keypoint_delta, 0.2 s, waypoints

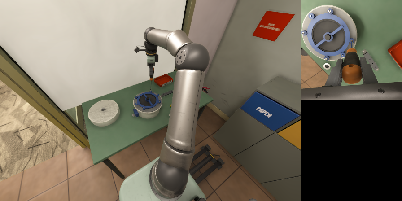R 3 420 668, 0 100 0, 1 0 100, 31. Base. Camera 723, 0 73 68, 100 0 0

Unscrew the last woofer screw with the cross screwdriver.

R500500500480499515520499484
